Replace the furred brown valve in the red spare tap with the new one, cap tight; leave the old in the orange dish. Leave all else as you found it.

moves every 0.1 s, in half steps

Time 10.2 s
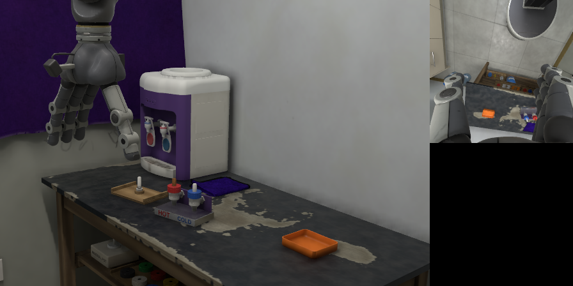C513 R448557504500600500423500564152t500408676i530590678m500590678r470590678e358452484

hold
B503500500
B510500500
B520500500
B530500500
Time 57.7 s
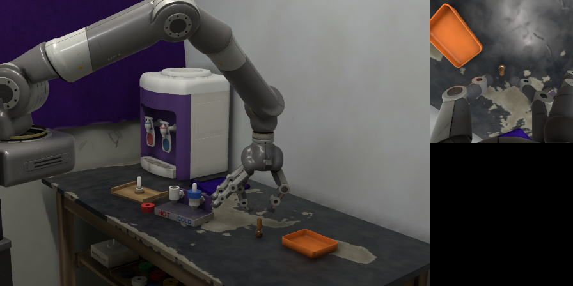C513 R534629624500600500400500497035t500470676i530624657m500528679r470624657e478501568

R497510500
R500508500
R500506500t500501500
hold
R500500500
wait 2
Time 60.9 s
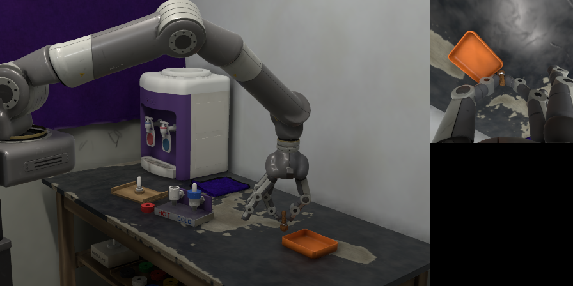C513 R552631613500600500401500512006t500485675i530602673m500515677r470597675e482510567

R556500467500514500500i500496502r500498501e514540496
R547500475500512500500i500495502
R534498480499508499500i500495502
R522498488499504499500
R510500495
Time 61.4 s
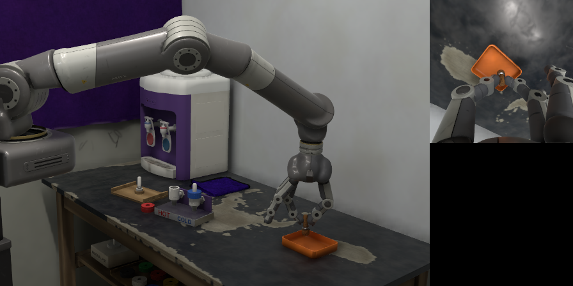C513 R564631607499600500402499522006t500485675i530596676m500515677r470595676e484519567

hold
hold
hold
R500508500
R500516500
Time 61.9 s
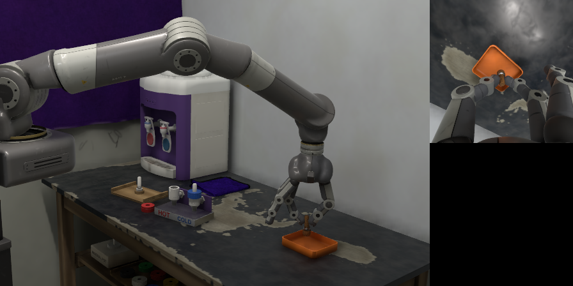C513 R564632606500600500402500522006t500485675i530595676m500515677r470595676e485519567

R500522500
R500522500
R500524500
R500522500
R500514500
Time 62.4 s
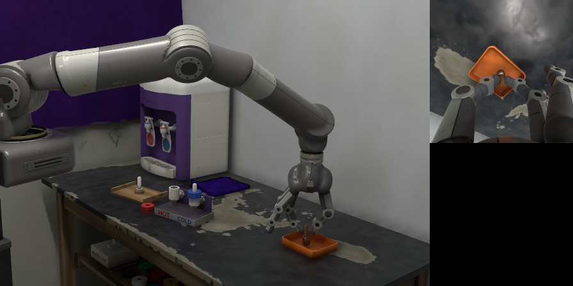C513 R564638606499600500402500522006t500485675i530595676m500515677r470595676e486523568

R500508500
hold
hold
hold
Rt500508497i500499500m500487495
R500498500t500503499i500499500m500495499
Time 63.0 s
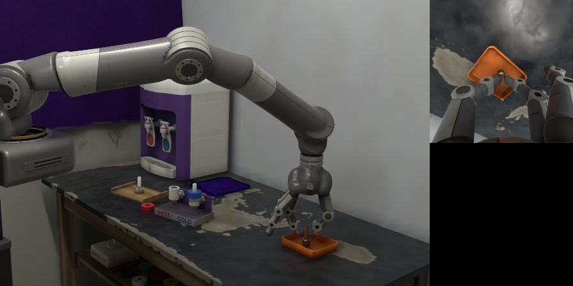C513 R564639606500600500402500522006t500485675i530595676m500515677r470595676e486524568

Rt500499500i500501500m500501500
R500494500t500498500i500501500m500502500
R499480499t500497500m500503500
R497464500t500496500m500504500
R492442506t500486500i500514492m500512500r500514492
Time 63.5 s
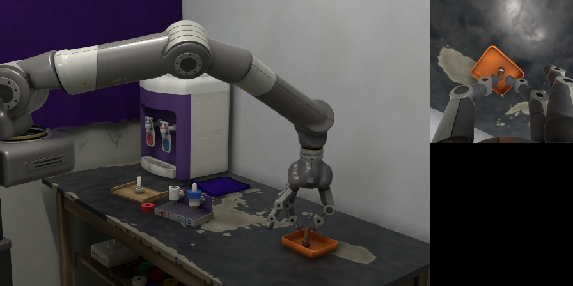C513 R564635606500600500402500522013t500482676i530596676m500519678r470595676e485521568

R482426516t500485500i500517491m500512500r500517491
R462430533500496500500t500487500i500517490m500510500r500520488
R439446550500492500500i500515489r500516489e474434498
R424466561500490500500i500512490r500512490e476442503
R418482566500490500500i500510492r500508493
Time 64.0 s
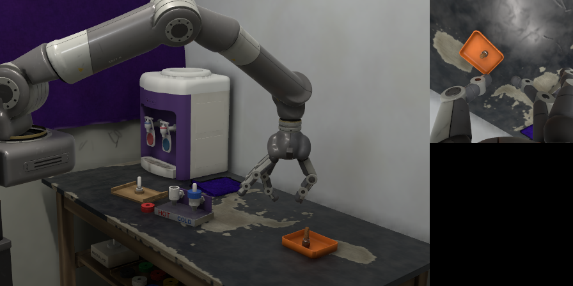C513 R549619619501600500401501516041t500467676i530620660m500531678r470620660e479503567

R419494569500490503500r500505496
R420500568500490503500
R420502565500492500500r500501499
R416500567500490500500
R417498568500490503500
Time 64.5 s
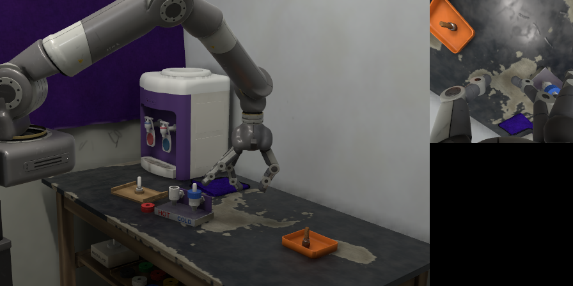C513 R528618636501600500400501507042t500466676i530624657m500531678r470622659e473493575

R420500568500490503500e489486527
R418502566501490501500r500503497
R417502565500490500500r500503497
R417500568500490500500
R419500569500490500500r500503497
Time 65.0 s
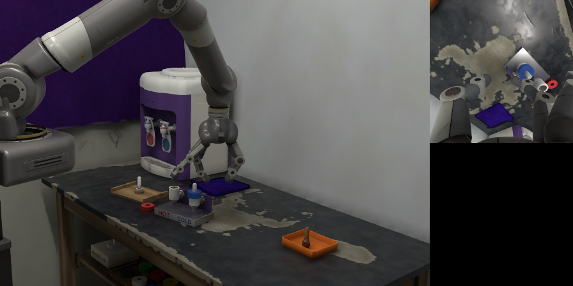C513 R503619657501600500400501497042t500466676i530624657m500531678r470619662e469489585

R420500565501490501500r500503497
R420500565500490503500r500503497
R418500566499490501500r500503497e485502543
R418500566500490500500
R418500566500490500500
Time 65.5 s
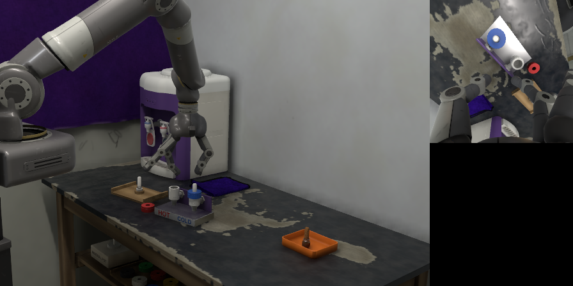C513 R480619675500600500401500487042t500466676i530624657m500531678r470616665e464488598

R418498566500490500500
R418500566501492501500r500506495
R420502568501492501500
R420504568500490500500
R420508565500490500500r500505496
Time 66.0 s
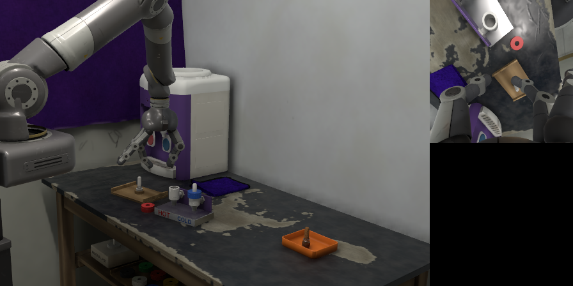C513 R457619695500600499402500478042t500466676i530624657m500531678r470618662e457490614

R422514562500490500500r500505496e480524552
R429520557501490501500r500505496
R444528547501494501500r500504496
R459532533501496499500
R475530518r500503497
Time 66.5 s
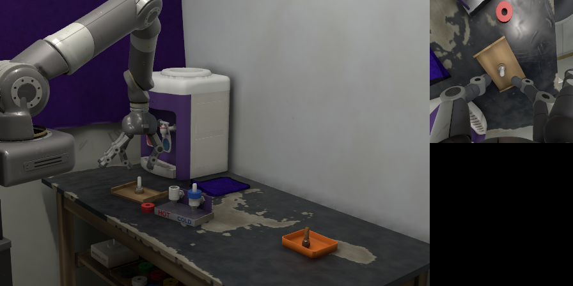C513 R441626707500600499404500472042t500466676i530624657m500531678r470621660e451498628

R490524508501498501500
R497514503r500503497
Rr500504496
hold
Rr500503497
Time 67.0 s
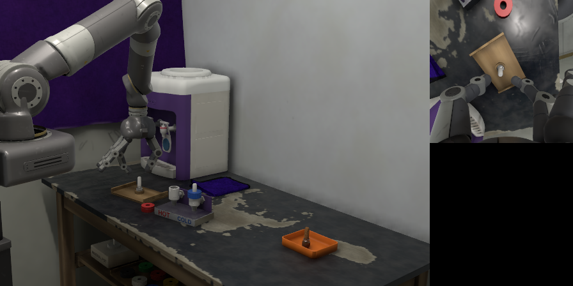C513 R441629708500600500404500471042t500466676i530624657m500531678r470621660e451500630

R501500499t500504500m500496500
R501508499t500505500m500495500
R500518500t500505500m500495500r500504496
R500524500t500505500m500495500
R501526499t500505500m500495500
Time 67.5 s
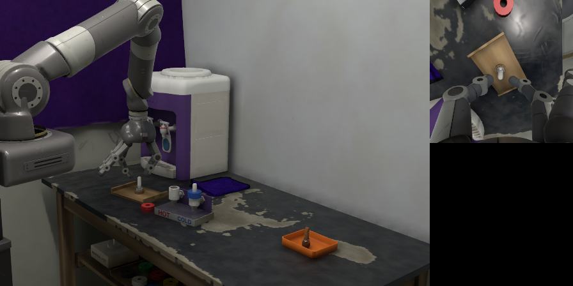C513 R441633708500600500404500471030t500472676i530624657m500525678r470620661e452502631

R501526499t500505500m500495500
R499522499t500505500m500495500
R499516501t500505500m500495500
R500510500t500505500m500495500
R500506500t500505500m500495500
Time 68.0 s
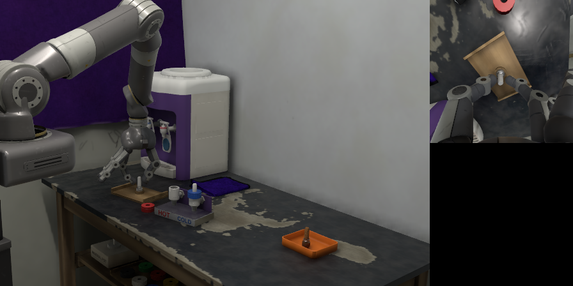C513 R441638708500600500404500471016t500479676i530624657m500518678r470620661e452505633

Rt500505500m500495500
Rt500505500m500495500
Rt500505500m500495500
Rt500502499m500496498
Rt500505497i500495504m500489495r500502498
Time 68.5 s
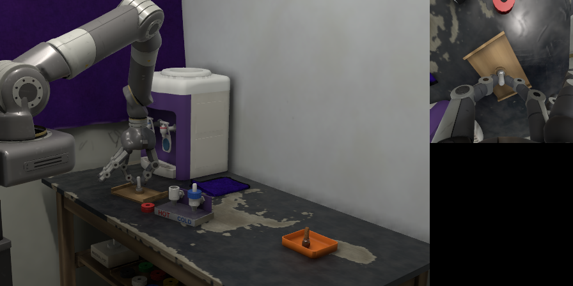C513 R441638708500600500404500471009t500483676i530624657m500515679r470620661e452506633

Rt500509495i500493506m500483492r500498502
Rt500511495i500493506m500483492r500494504
Ri500492506r500493505
Ri500492506r500493505
R500496500i500492506r500492505
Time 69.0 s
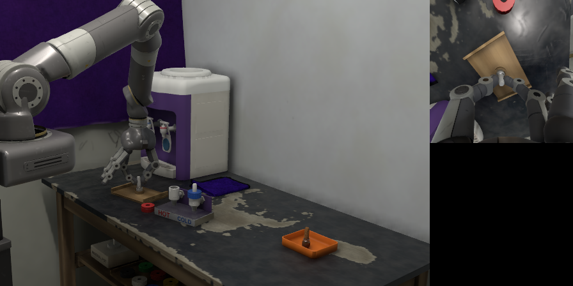C513 R441638708500600500404500471006t500483675i530613666m500513677r470611668e452506633

R500484500i500492505r500492505
R503472497i500492505r500493504
R509462487500496500500i500492505r500493504
R518456474500490500500i500492504r500494503
R534456453500484500500
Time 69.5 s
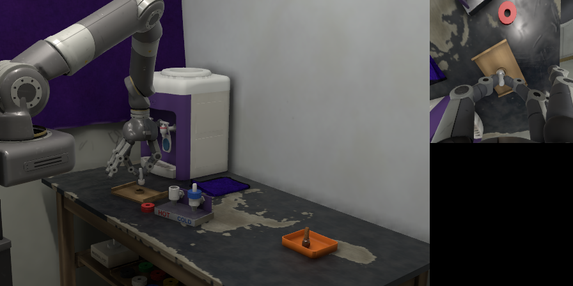C513 R444629704500600500406500466006t500483675i530601674m500513677r470600674e452499628

R549458437500478500500i500496502r500496502e529462435
R557464428500474500500i500495502r500496502
R558468423499474501500
R556468424499474501500
R557470425499474499500
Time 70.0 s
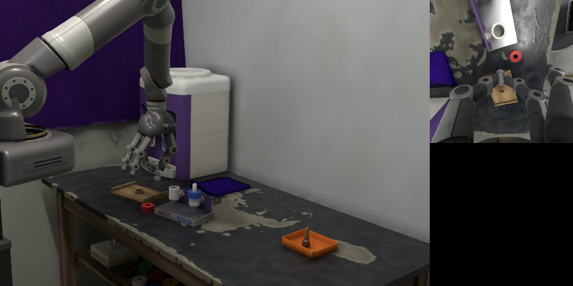C513 R459619683500600501417500444006t500483675i530595676m500513677r470596676e459488608

R556474429499476499500
R550480435499478501500
R542486444499480501500
R533492454499484501500
R522500469500490500500
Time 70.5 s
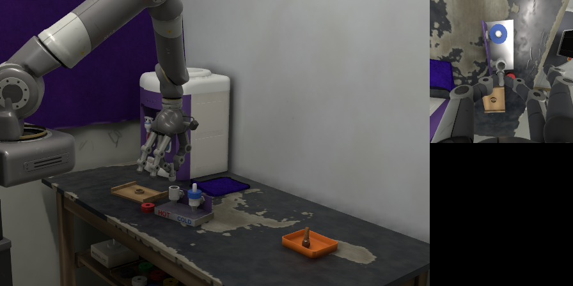C513 R471615667500600501429500429006t500483675i530595676m500513677r470596676e462483592

R512508484499494499500e509506487
R505506494e507506495
Re501502501
R500500500
hold
hold
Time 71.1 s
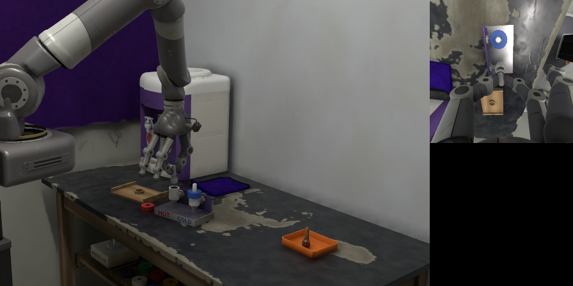C513 R472616666500600500431500428006t500483675i530595676m500513677r470596676e463484590

R500504500
R500508500
R499510501
R499512501
R500510500
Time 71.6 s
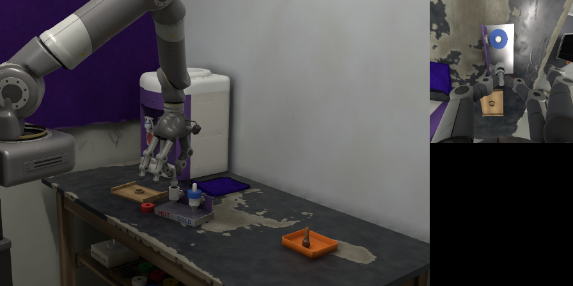C513 R472618666500600500431500428006t500483675i530595676m500513677r470596676e464485591

R501510499
R501510499
R500510500
R499510501
R500510500
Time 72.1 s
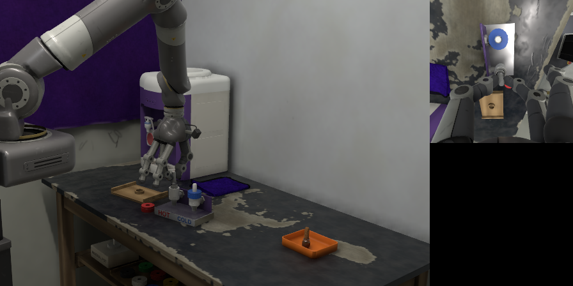C513 R472621666500600500431500428006t500483675i530595676m500513677r470596676e465487593

R500510500
R500510500
R500510500
R500510500
R500510500
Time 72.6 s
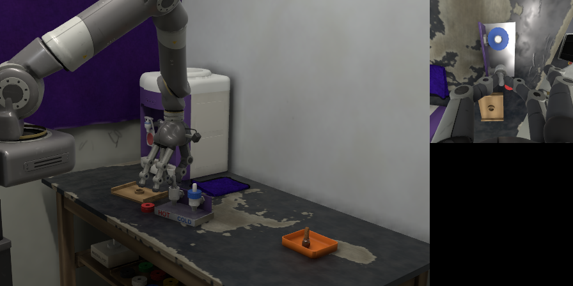C513 R472624666500600500431500428006t500483675i530595676m500513677r470596676e466488594

R500510500
R500510500
R500508500
R500506500
hold
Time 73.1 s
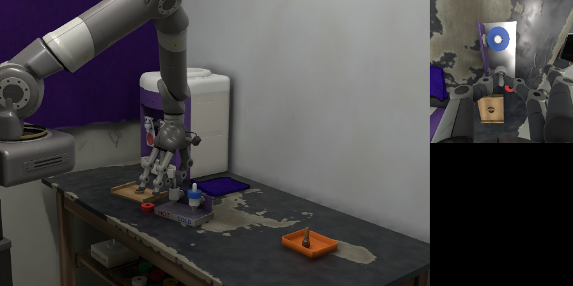C513 R472626666500600500431500428006t500483675i530595676m500513677r470596676e466489595

R500500500
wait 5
Rt500510497m500484494r500498500
R499500499t500505498m500492497r500499500
R499498499t500499500m500501500r500501500
R500498500t500498500m500501500
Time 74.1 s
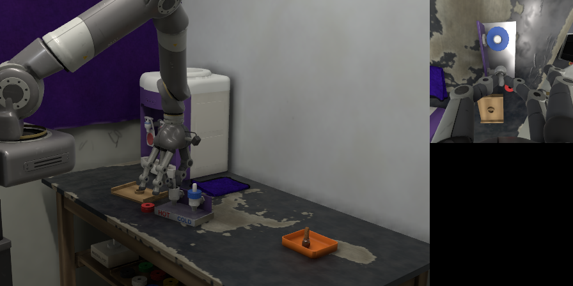C513 R472626666500600500431500428008t500483675i530595676m500514678r470595676e466489594

R500496500t500497500m500502500
R500484500t500496500m500503500
R497472500t500491500i500510495m500510500r500509495
R485470505t500483500i500519489m500518500r500515491
R469478510t500481500i500520488m500520500r500516490
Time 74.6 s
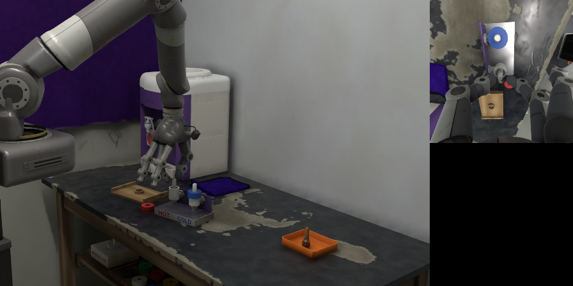C513 R471621666500600500431500428026t500474675i530603672m500524678r470603672e464486593

R453510517i500519487r500516489
R440542521t500492500i500513491r500514489
R439556520i500509493r500511492
R447554517
R460546512r500503497
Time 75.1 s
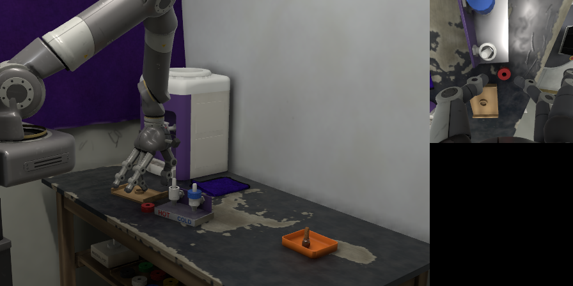C513 R456631671500600499430500428055t500460676i530624658m500538678r470623658e462490604

R474540508r500501499
R485532505
R493522502
R497510500
R500502500
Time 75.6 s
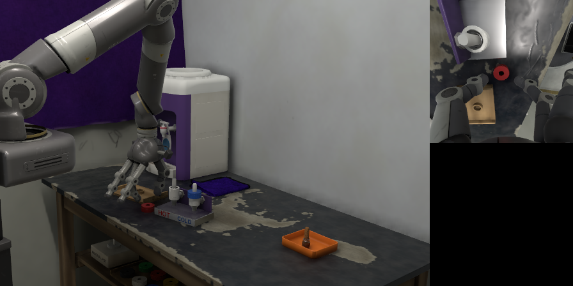C513 R452638673500600500431500428055t500460676i530624657m500538678r470625657e462494610

hold
hold
R501508499
R501518499
R500524500
R500526500
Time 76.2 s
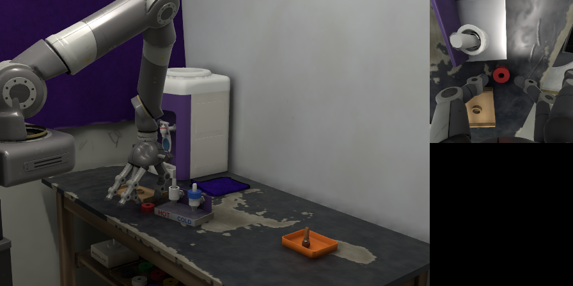C513 R452642673500600500431500428055t500460676i530624657m500538678r470625657e463496611

R501524499e509518505
R500522500
R500516500
R500510500
hold
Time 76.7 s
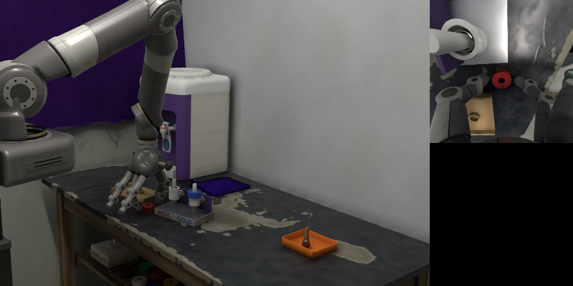C513 R452647673500600500431500428055t500460676i530624657m500538678r470625657e465500613

hold
hold
Rt500508500m500492500
Rt500511500m500488500
Rt500511500m500488500
Rt500503500m500496499
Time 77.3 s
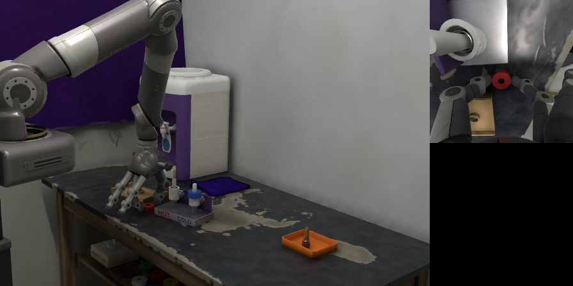C513 R452647673500600500431500428037t500468676i530624657m500529678r470625657e465500613

Rt500512497i500496504m500482494r500495504
Rt500522492i500493506m500466485r500493506
Rt500530488i500493506m500457479r500493506
Ri500492506m500459480r500492506
R500492500t500529488i500492506m500458479r500492506
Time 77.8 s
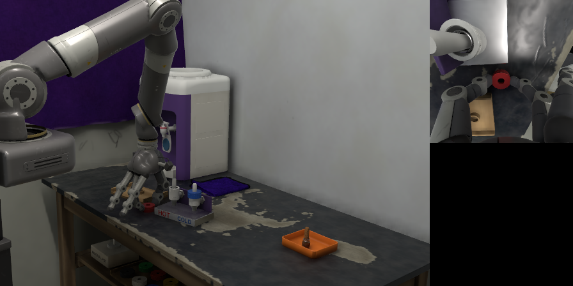C513 R452647673500600500431500428032t500471675i530617664m500526677r470617663e465500613

R500478500i500492506r500492506
R501454499i500492505r500492505
R504432498i500492505r500492505
R512416495500496500500r500492505
R526408492500492500500i500493504r500492505
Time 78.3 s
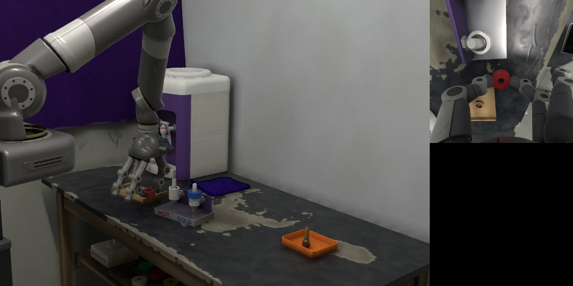C513 R454633672501600500431500427032t500471675i530605671m500526677r470605671e462490606

R542416487499488501500
R560434481499484501500
R568456481500482500500i500497501e514492448
R561474483500482500500
R547490486499486501500i500497501
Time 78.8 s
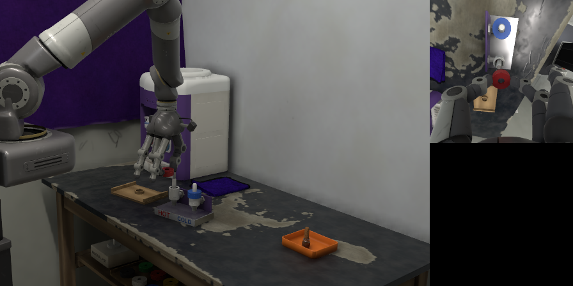C513 R469616667500600500443500418032t500471675i530599675m500526677r470599675e463484592

R529506491500492500500i500496501
R514510496500496500500
R504506498
hold
hold
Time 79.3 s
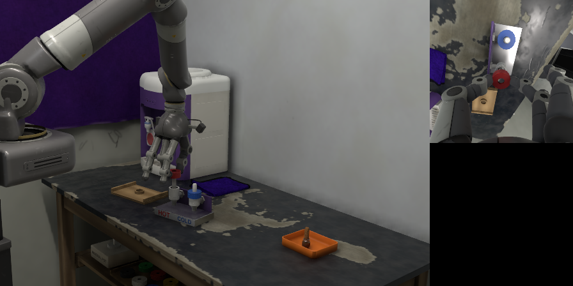C513 R473617666500600500447500415032t500471675i530594676m500526677r470599675e465486590

hold
R500502500
R500506500
R500510500
R499510501
R499510501
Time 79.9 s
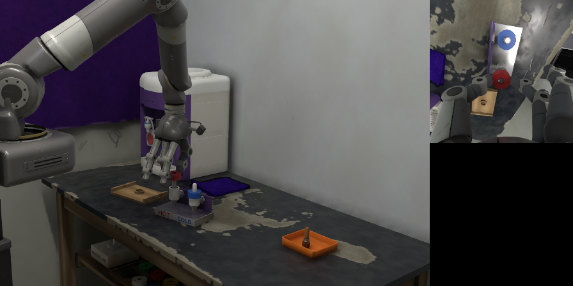C513 R473619666500600500446500416032t500471675i530594676m500526677r470599675e465486591

R500512500
R500512500
R500510500
R500510500
R500510500
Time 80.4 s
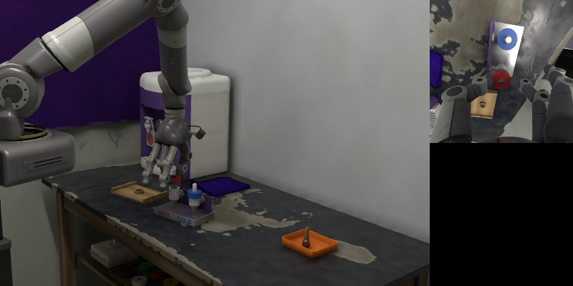C513 R473622666500600500446500416032t500471675i530594676m500526677r470599675e466488593

R500510500
R501510499
R501510499
R500510500
R500512500
